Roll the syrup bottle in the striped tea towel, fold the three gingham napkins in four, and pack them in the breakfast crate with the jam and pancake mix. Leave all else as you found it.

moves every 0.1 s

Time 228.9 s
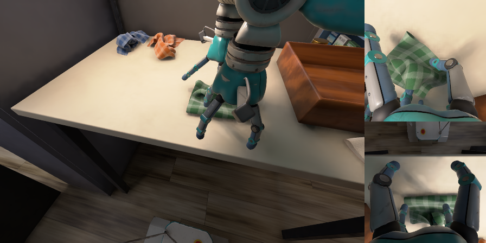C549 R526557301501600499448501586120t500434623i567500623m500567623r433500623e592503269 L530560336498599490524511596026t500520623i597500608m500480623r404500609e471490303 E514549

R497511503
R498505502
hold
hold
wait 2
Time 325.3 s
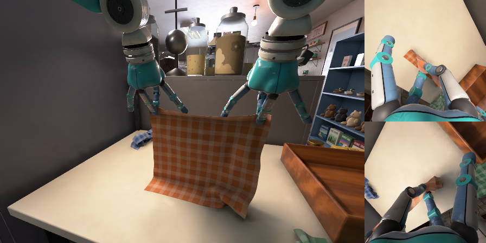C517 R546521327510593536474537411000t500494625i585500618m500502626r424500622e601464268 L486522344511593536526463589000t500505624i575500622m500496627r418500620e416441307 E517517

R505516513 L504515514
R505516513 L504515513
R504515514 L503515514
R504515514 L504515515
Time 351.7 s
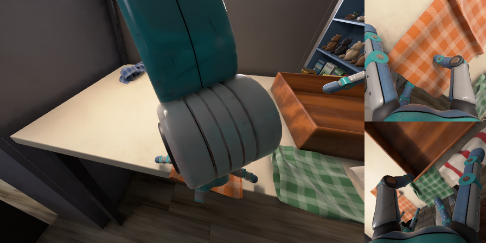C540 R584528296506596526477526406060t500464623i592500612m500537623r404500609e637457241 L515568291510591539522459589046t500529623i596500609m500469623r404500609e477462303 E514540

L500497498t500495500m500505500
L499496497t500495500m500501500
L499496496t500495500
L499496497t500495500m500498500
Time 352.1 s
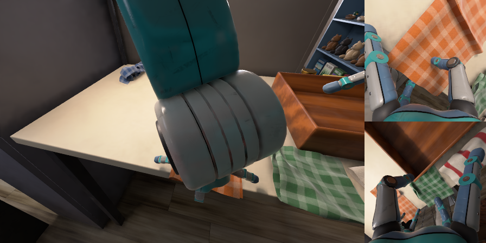C540 R584528296506596526477526406060t500464623i592500612m500537623r404500609e637457241 L514567290510591539522459589039t500523623i596500609m500471623r404500609e477461303 E514540

L499496497t500495500
L499496497t500495500
L499497497t500495500
L499497497t500495500e504496497
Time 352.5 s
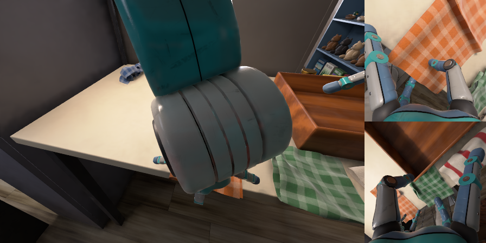C540 R584528296506596526477526406060t500464623i592500612m500537623r404500609e637457241 L514566289510591539522459589034t500517623i596500609m500469624r404500609e477461303 E514540

L500497497t500495500e504497497
L500497497t500495500
L499498497t500495500
L499498497t500495500
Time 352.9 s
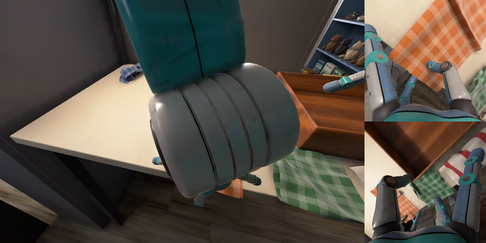C540 R584528296506596526477526406060t500464623i592500612m500537623r404500609e637457241 L514565288510591539522459589028t500511623i596500609m500469624r404500609e478459302 E514540

L499497497t500495500
L499497497t500495500
L499498498t500495500
Lt500494500
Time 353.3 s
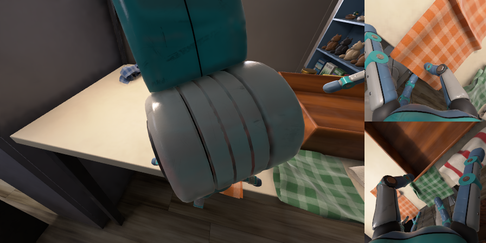C540 R584528296506596526477526406060t500464623i592500612m500537623r404500609e637457241 L514564287510591539522459589022t500505624i596500609m500469624r404500609e478459302 E514540

Lt500494500
Lm500502499
Lt500496497i499500500m500509498r501500501
Lt500498500i500500499m500504500r500500499
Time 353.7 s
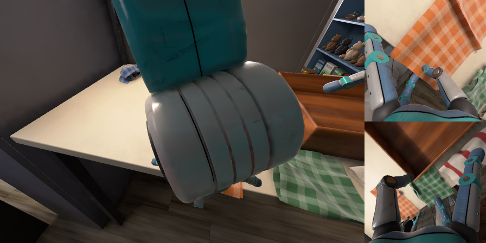C540 R584528296506596526477526406060t500464623i592500612m500537623r404500609e637457241 L514565287510591539522459589012t500499622i595500610m500473623r404500609e478459302 E514540

Lt500499500m500504500
Lm500503501r499500499
L500498499m500504500
Lm500505500
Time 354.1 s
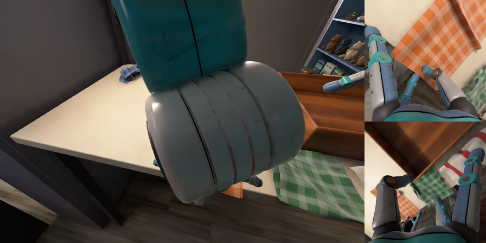C540 R584528296506596526477526406060t500464623i592500612m500537623r404500609e637457241 L514564287510591539522459589009t500499623i593500612m500477623r403500608e478459302 E514540

Lm500505500
Lm500505500
Lm500505500
Lm500505500
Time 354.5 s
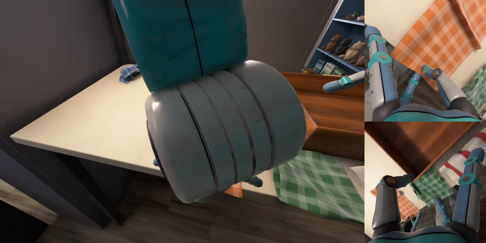C540 R584528296506596526477526406060t500464623i592500612m500537623r404500609e637457241 L514564287510591539522459589003t500499623i593500612m500482623r403500608e478459302 E514540

Lm500505500
Lm500505500
Lm500506500
Lm500506500
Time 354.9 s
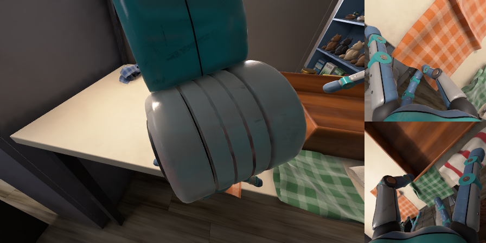C540 R584528296506596526477526406060t500464623i592500612m500537623r404500609e637457241 L514564287510591539522459589000t500500624i593500612m500486624r403500608e478459302 E514540

Lm500506499
Lm500507499
Lm500508499
hold
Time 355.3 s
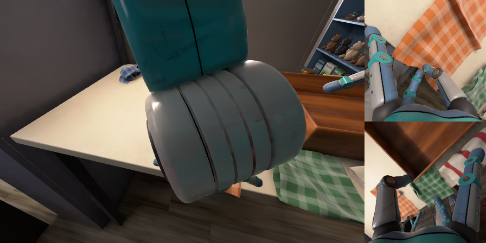C540 R584528296506596526477526406060t500464623i592500612m500537623r404500609e637457241 L514564287510591539522459589000t500502625i593500612m500489625r403500608e478459302 E514540

Lt500494497m500508496
Lt500488493i502500498m500515491r504500503
Lt500483489i499500501m500522485r505500504
Lt500482488i496500503m500525484r505500504
Li495500504r505500504
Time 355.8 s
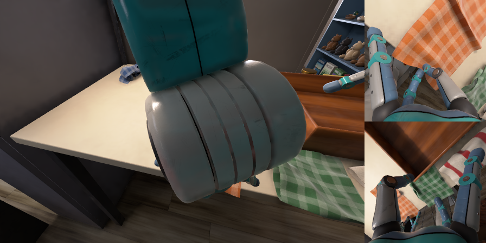C540 R584528296506596526477526406060t500464623i592500612m500537623r404500609e637457241 L514564287510591539522459589000t500502625i590500614m500489625r408500612e478459302 E514540

Li495500503r505500504
Li495500503r505500504
Lr506500504
Li494500503r506500504
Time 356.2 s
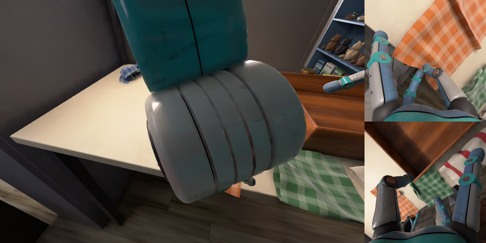C540 R584528296506596526477526406060t500464623i592500612m500537623r404500609e637457241 L514564287510591539522459589000t500502625i584500617m500489625r414500616e478459302 E514540

Li494500503r506500504
Li494500503r506500503
Li494500503r506500503
hold
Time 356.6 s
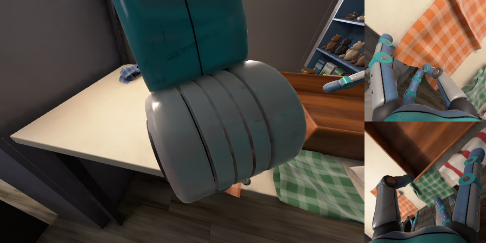C540 R584528296506596526477526406060t500464623i592500612m500537623r404500609e637457241 L514564287510591539522459589000t500502625i578500621m500489625r421500620e478459302 E514540

Lr505500502
hold
hold
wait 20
L500494500499500500500
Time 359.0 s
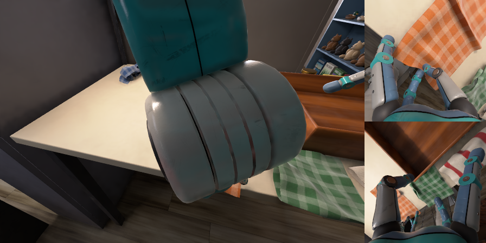C540 R584528296506596526477526406060t500464623i592500612m500537623r404500609e637457241 L514564287510591539522460589000t500502625i576500622m500489625r425500622e478459302 E514540

L500488501
L501484502498500501500
L501483503498500501500
L501482504498500500500
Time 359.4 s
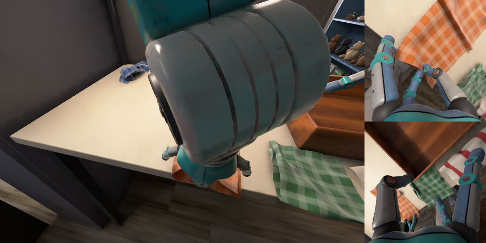C540 R584528296506596526477526406060t500464623i592500612m500537623r404500609e637457241 L514558288509593537522462590000t500502625i576500622m500489625r425500622e476454303 E514540

L501481505497500500500e494481500
L502479507496500501500e491478501
L503476508495500501500e488477501
L503474510495500501500e485478502
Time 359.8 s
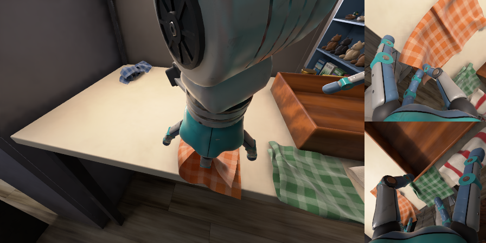C540 R584528296506597526477526406060t500464623i592500612m500537623r404500609e637457241 L515549291508595531523468592000t500502624i576500622m500489625r425500622e472445303 E514540

L503472511495500501500
L503475513495500501500
L503478514494500501500
L504481516494500501500
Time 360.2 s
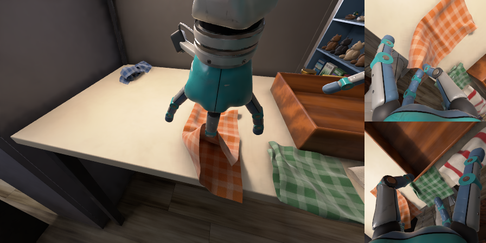C540 R584528296506596526477526406060t500464623i592500612m500537623r404500609e637457241 L516540297506597523523476594000t500501624i576500622m500489625r425500622e464438305 E514540

L504484518495500501500
L505486520495500502500
L505488522495500502500
L505491523495500501500
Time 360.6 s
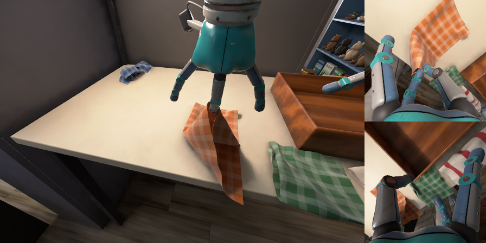C540 R584528296506596526477526406060t500464623i592500612m500537623r404500609e637457241 L519535306504599516523484596000t500501624i576500622m500489625r425500622e459438307 E514540

L504494522495500501500
L505499522495500501500
L506503522496500501500
L505508522497500501500
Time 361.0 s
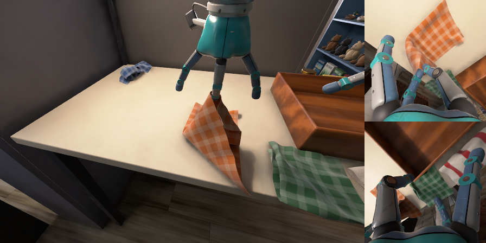C540 R584528296506596526477526406060t500464623i592500612m500537623r404500609e637457241 L521536316502600509523491597000t500501624i576500622m500489625r425500622e457443309 E514540

L505511522497500501500t500483489
L505513521496500500500
L505513519496500500500
L504513518
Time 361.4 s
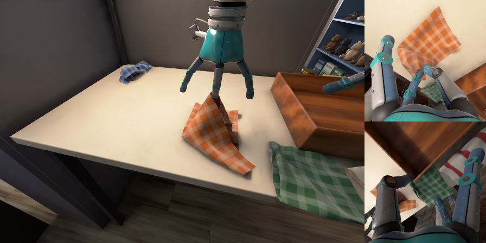C540 R584528296506596526477526406060t500464623i592500612m500537623r404500609e637457241 L523542325501600503524497597000t500501624i576500622m500489625r425500622e458453311 E514540

L503513516499500501500
L503514515499500501500
L503514513499500500500
L503514512499500500500
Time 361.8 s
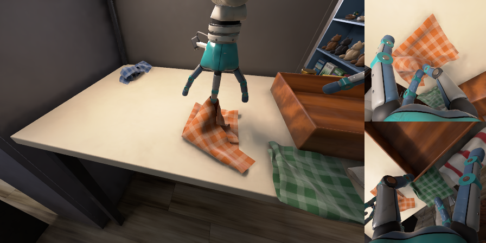C540 R584528296506596526477526406060t500464623i592500612m500537623r404500609e637457241 L525548331500600501524499597000t500501624i576500622m500489625r425500622e462461310 E514540

L502514510499500500500
L501509505
hold
L500498500
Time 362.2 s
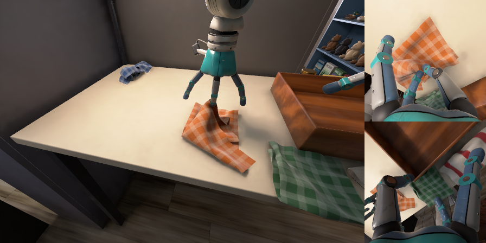C540 R584528296506596526477526406060t500464623i592500612m500537623r404500609e637457241 L525552333500600500524500597000t500501624i576500622m500488625r425500622e463466310 E514540

hold
hold
hold
hold
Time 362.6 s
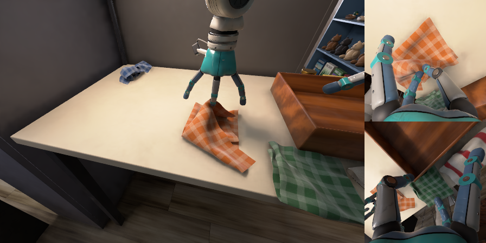C540 R584528296506596526477526406060t500464623i592500612m500537623r404500609e637457241 L525551334500600500524500597000t500501624i576500622m500488625r425500622e463466310 E514540

hold
hold
hold
hold
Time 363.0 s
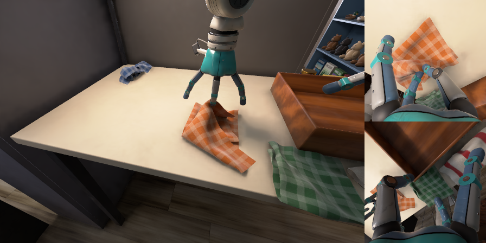C540 R584528296506596526477526406060t500464623i592500612m500537623r404500609e637457241 L525551334500600500524500597000t500501624i576500622m500488625r425500622e463465310 E514540

hold
hold
hold
hold
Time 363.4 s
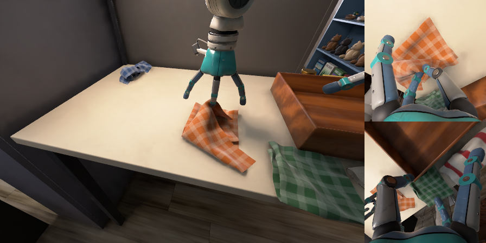C540 R584528296506596526477526406060t500464623i592500612m500537623r404500609e637457241 L525551334500600500524500597000t500501624i576500622m500488625r425500622e463465310 E514540

hold
hold
hold
hold
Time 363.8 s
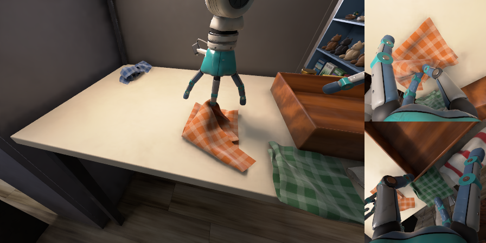C540 R584528296506596526477526406060t500464623i592500612m500537623r404500609e637457241 L525551334500600500524500597000t500501624i576500622m500488625r425500622e463465310 E514540

L499490498502500500500
L497481497504500499500
L496476497505500499500
L495477497506500499500
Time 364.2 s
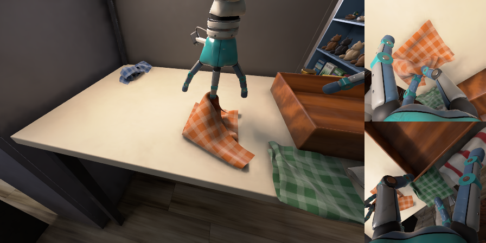C540 R584528296506596526477526406060t500464623i592500612m500537623r404500609e637457241 L524544333502600506523494597000t500497622i576500622m500488625r425500622e461459311 E514540

L496476497506500499500e494474499
L496476497505500499500e493474498
L496475497505500499500
L495475498505500499500t500488492
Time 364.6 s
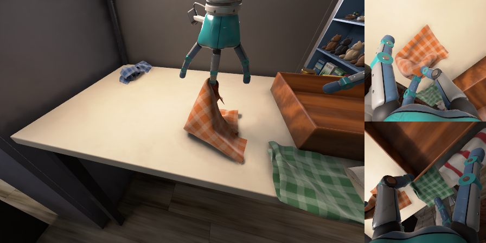C540 R584528296506596526477526406060t500464623i592500612m500537623r404500609e637457241 L522534333503599514523485596000t500497622i576500622m500488625r425500622e458448310 E514540

L495475498505500499500
L495474498506500499500
L494474498506500498500
L494473498506500498500
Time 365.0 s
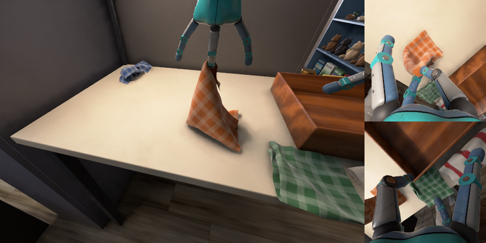C540 R584528296506596526477526406060t500464623i592500612m500537623r404500609e637457241 L520524332506597523523476594000t500496622i576500622m500488625r425500622e454439308 E514540

L494473499506500499500
L494473499506500499500
L494473499507500498500
L493472499507500498500
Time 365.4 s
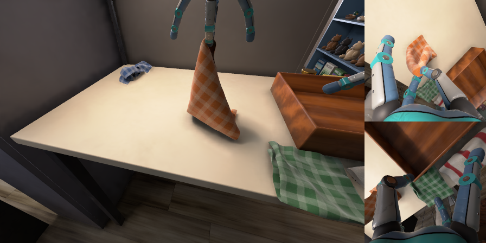C540 R584528296506596526477526406060t500464623i592500612m500537623r404500609e637457241 L518513333508594533522466592000t500496622i576500622m500488625r425500622e449429306 E514540

L493472499506500499500
L493472499506500499500
L492471500507500498500
L492470499507500498500e488480488
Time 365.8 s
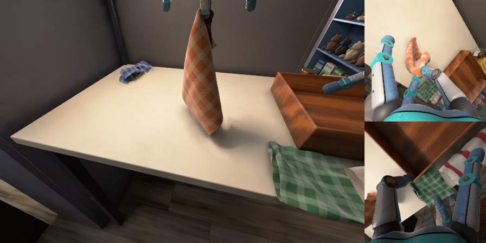C540 R584528296506596526477526406060t500464623i592500612m500537623r404500609e637457241 L514501333510590542521457588000t500496622i576500622m500488625r425500622e444421302 E514540

L492470499506500499500e489481488
L492470499506500499500e488483489
L491470500507500499500e486484489
L490470500507500499500e485485489
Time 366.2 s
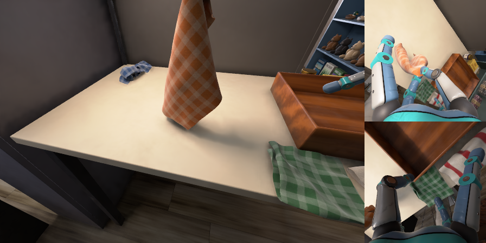C540 R584528296506596526477526406060t500464623i592500612m500537623r404500609e637457241 L511488334512586550520448583000t500496622i576500622m500488626r425500622e439413297 E514540

L490469501506500498500e485486488
L491468500506500498500
L490468500507500499500
L490470500506500499500
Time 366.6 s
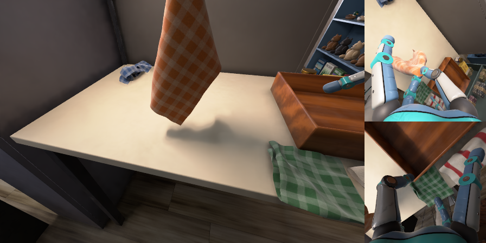C540 R584528296506596526477526406060t500464623i592500612m500537623r404500609e637457241 L507475335514580558519440578000t500496621i576500622m500488626r425500622e432407292 E514540

L494481500504500499500
L498493500
hold
hold
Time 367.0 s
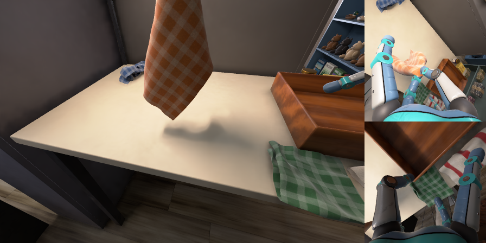C540 R584528296506596526477526406060t500464623i592500612m500537623r404500609e637457241 L506472335515579560519438576000t500496621i576500622m500488626r425500622e430406290 E514540

hold
hold
E499493
E493471
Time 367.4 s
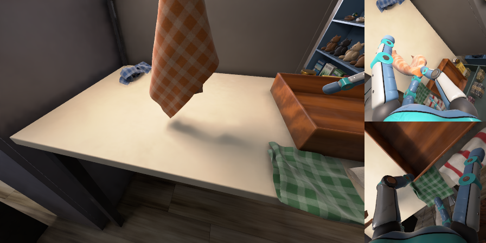C540 R584528296506596526478526406060t500464623i592500612m500537623r404500609e637457241 L506472335514579560519438577000t500496621i576500622m500488626r425500622e430406290 E514539

E486442
E480421
E480418
E485439
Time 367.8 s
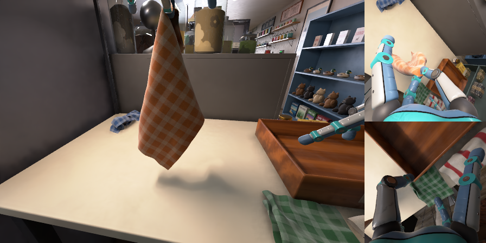C522 R578535300504596526485526405060t500464623i592500612m500537623r404500609e636464249 L497479333510579561513438578000t500496621i576500622m500488626r425500622e425413282 E510522

hold
hold
hold
hold
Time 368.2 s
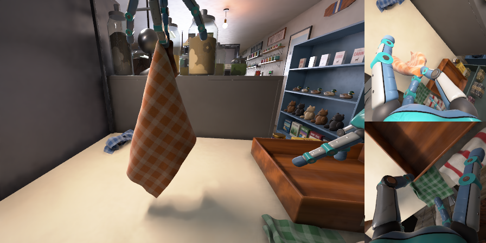C517 R577537302503596526487526404060t500464623i592500612m500537623r404500609e635466252 L495481332508579561511438578000t500496621i576500622m500488626r425500622e424415280 E509517

hold
hold
hold
hold
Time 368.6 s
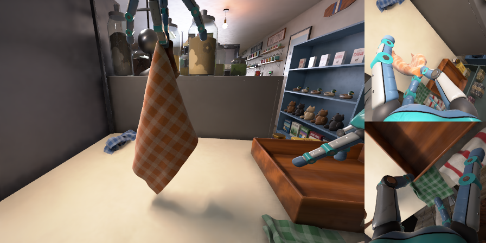C517 R577537302503596526487526404060t500464623i592500612m500537623r404500609e635466252 L495481332508579561511438578000t500496621i576500622m500488626r425500622e424415280 E509517

hold
hold
hold
hold
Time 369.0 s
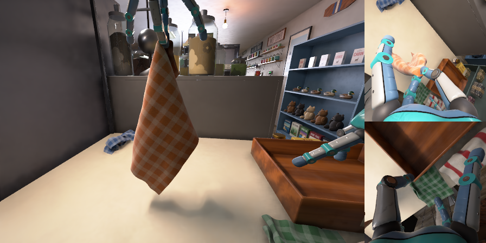C517 R577537302503596526487526404060t500464623i592500612m500537623r404500609e635466252 L495481332508579561511438578000t500496621i576500622m500488626r425500622e424415280 E509517

hold
hold
hold
hold
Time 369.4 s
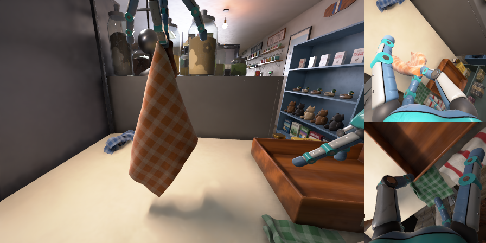C517 R577537302503596526487526404060t500464623i592500612m500537623r404500609e635466252 L495481332508579561511438578000t500496621i576500622m500488626r425500622e424415280 E509517

hold
hold
hold
hold
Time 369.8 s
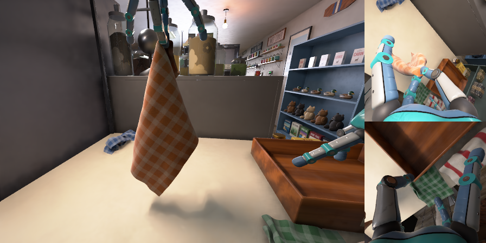C517 R577537302503596526487526404060t500464623i592500612m500537623r404500609e635466252 L495481332508579561511438578000t500496621i576500622m500488626r425500622e424415280 E509517

hold
hold
hold
hold
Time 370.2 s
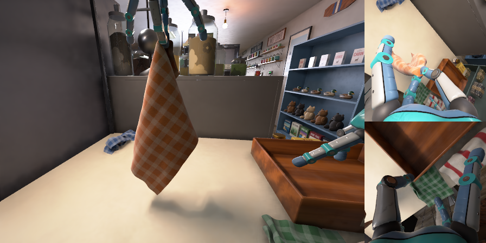C517 R577537302503596526487526404060t500464623i592500612m500537623r404500609e635466252 L495481332508579561511438578000t500496621i576500622m500488626r425500622e424415280 E509517

hold
hold
hold
hold
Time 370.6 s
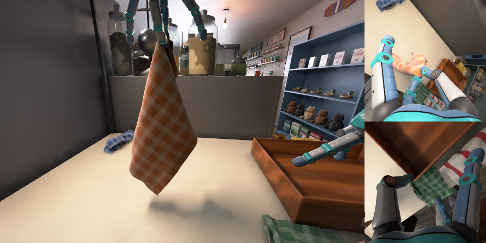C517 R577537302503596526487526404060t500464623i592500612m500537623r404500609e635466252 L495481332508579561511438578000t500496621i576500622m500488626r425500622e424415280 E509517

hold
hold
hold
hold
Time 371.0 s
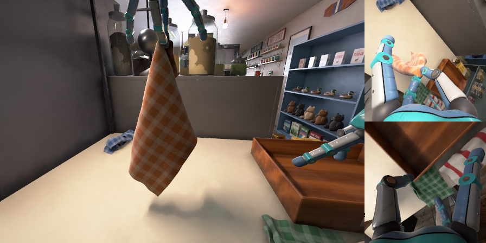C517 R577537302503596526487526404060t500464623i592500612m500537623r404500609e635466252 L495481332508579561511438578000t500496621i576500622m500488626r425500622e424415280 E509517

hold
hold
hold
hold
